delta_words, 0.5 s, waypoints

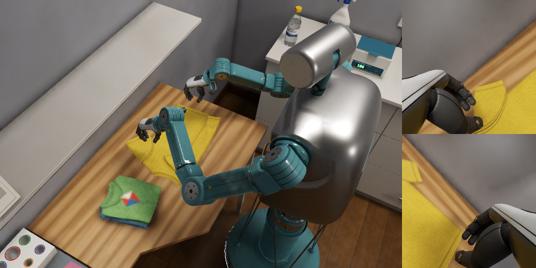R 16 1178 1190, -1 100 0, -91 0 41, 22, tips 15 28 124, 21 65 125, 4 65 125. L -153 1178 962, -1 100 1, 91 1 -41, 23, tips 15 -28 124, 21 -66 125, 4 -66 125. Base. Camera 1272, 3 76 64, 100 -4 0

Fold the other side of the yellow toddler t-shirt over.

R left 3 down 2 away 1 cw 1 open 1t501499500i500501500m500500501 L left 3 down 3 away 1 cw 1 open 1t500500500i500501500m500501499 B548506500
